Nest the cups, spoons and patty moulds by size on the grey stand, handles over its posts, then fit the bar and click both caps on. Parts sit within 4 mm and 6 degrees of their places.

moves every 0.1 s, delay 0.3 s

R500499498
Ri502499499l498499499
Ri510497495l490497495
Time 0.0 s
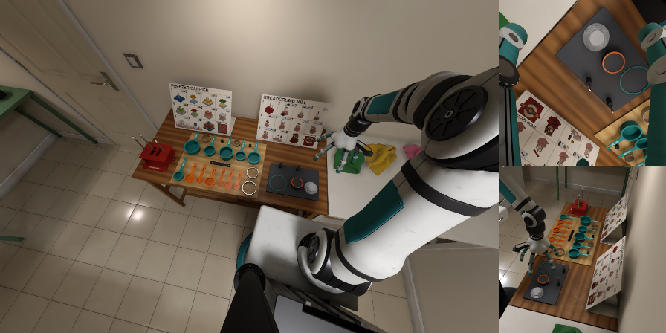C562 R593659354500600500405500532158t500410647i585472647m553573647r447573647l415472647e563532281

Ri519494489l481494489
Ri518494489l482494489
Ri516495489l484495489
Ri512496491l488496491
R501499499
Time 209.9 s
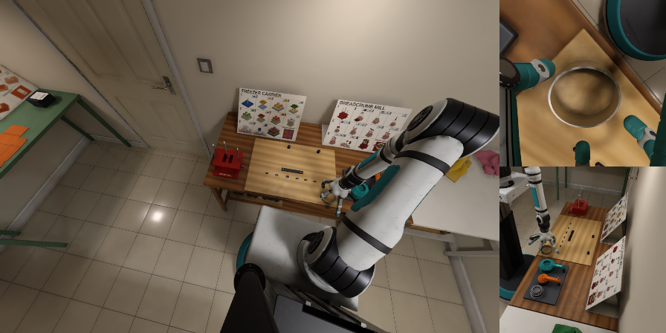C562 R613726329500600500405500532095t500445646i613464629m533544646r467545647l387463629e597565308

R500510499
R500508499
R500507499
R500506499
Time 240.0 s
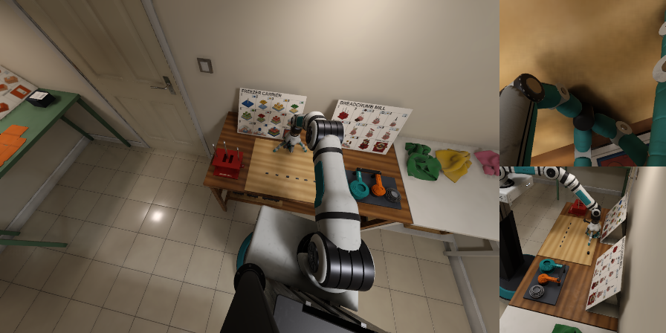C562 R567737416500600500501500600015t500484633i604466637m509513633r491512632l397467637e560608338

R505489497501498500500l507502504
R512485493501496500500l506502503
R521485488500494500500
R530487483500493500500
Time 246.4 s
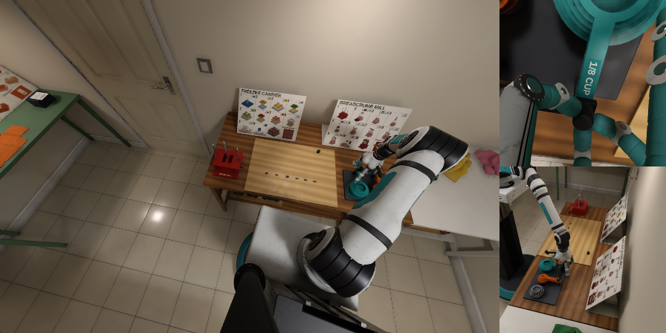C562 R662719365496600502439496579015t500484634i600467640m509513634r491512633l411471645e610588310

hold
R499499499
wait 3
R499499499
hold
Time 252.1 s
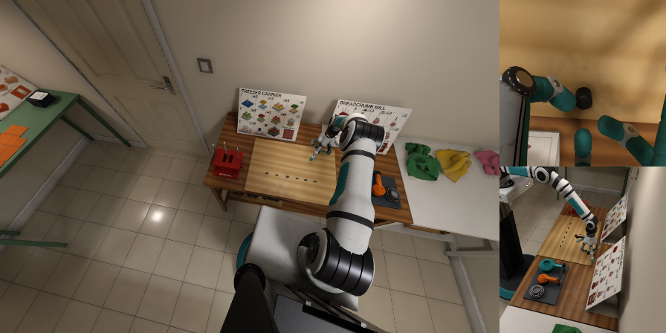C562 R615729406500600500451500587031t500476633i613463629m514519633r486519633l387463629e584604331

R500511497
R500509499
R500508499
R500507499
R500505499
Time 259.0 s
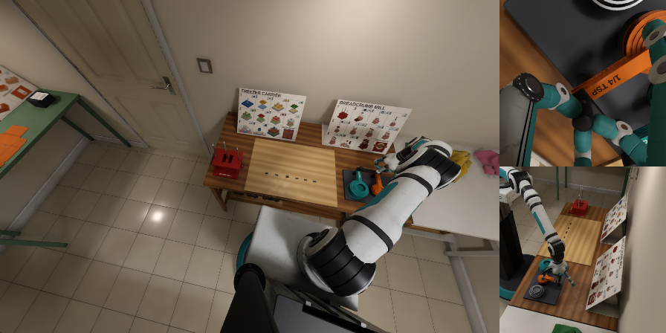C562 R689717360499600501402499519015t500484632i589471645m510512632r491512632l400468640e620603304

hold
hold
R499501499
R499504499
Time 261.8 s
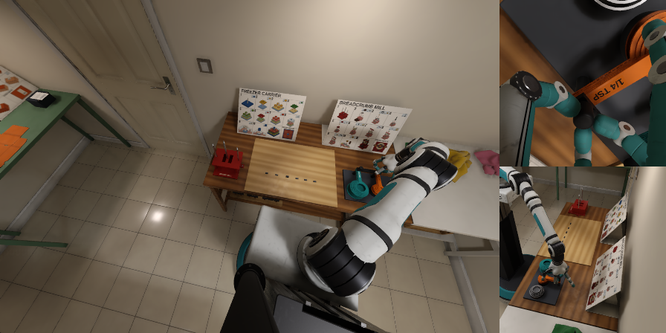C562 R689719360499600501402499519020t500482632i589471645m511514632r490514632l400468640e620605304

Ri511497492l492497493
Rl492497493
R499498499i505498495
R499494499i505498496
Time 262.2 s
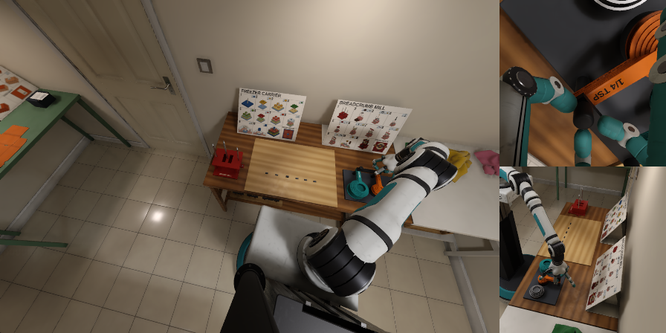C562 R689719360499600501402499519030t500477632i603466637m514518632r486519632l395466636e620605304

R499489499l498499498
R498481499
R498474499i504499496l499500499
R499464498i504499496
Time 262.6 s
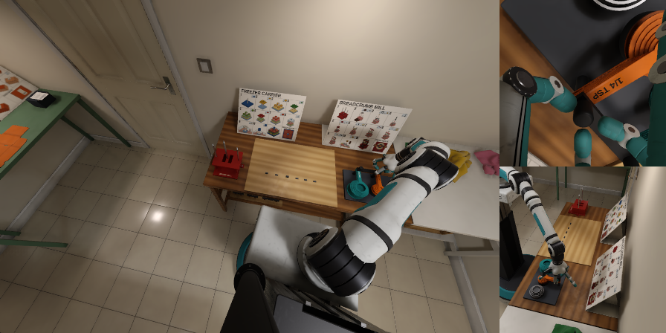C562 R689717360499600501402499519031t500477633i605466636m514519632r486519632l388464630e620604304

R498458494
R497454487i502499498
R495455480
R493465472499500499500
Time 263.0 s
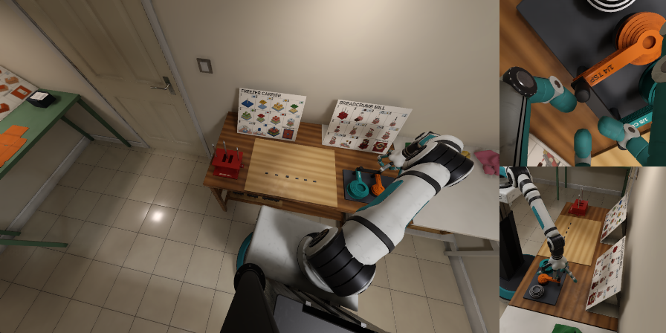C562 R689705359499600501402499519031t500477633i607465634m514519632r486519632l387463629e619596303

R493478469i503499497
R494487472
R495491478
R496495488
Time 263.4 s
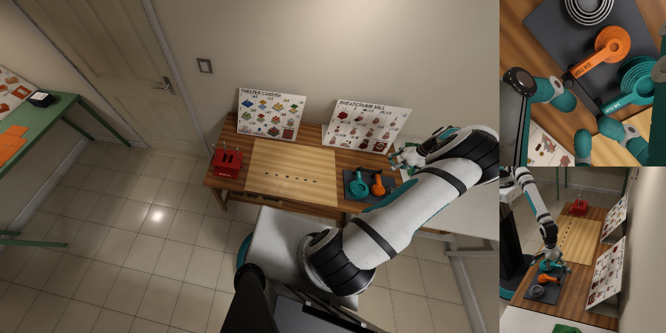C562 R687689350500600500402500519031t500477633i607465635m514519632r486519632l387463629e615578298

hold
R499499499
hold
Ri505499496
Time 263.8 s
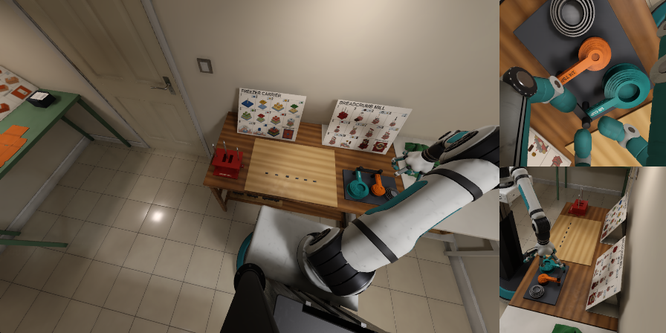C562 R685686343500600500402500519031t500477633i606466636m514519632r486519632l387463629e614570294

hold
hold
Ri504499496
Ri503499497
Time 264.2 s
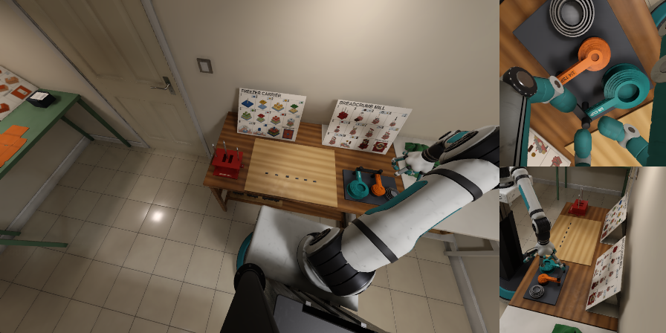C562 R685686342500600500402500519031t500477633i607465634m514519632r486519632l387463629e614570293

Ri503499497
hold
hold
Ri503499497
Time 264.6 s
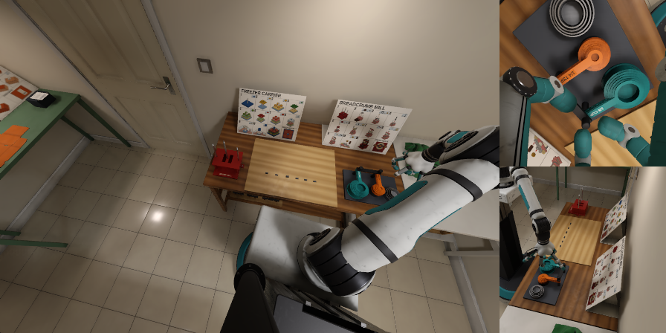C562 R685686342500600500402500519031t500477633i610465632m514519632r486519632l387463629e614570293

hold
hold
hold
hold
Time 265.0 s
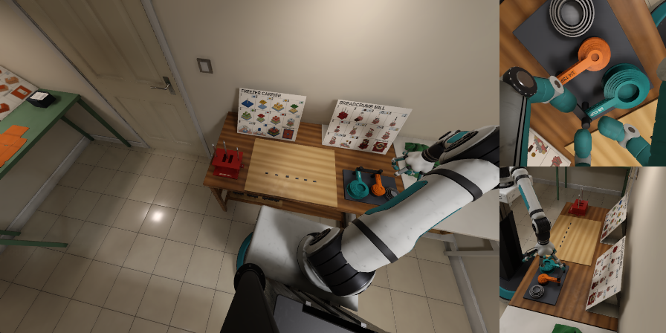C562 R685686342500600500402500519031t500477633i611464631m514519632r486519632l387463629e614570293

done
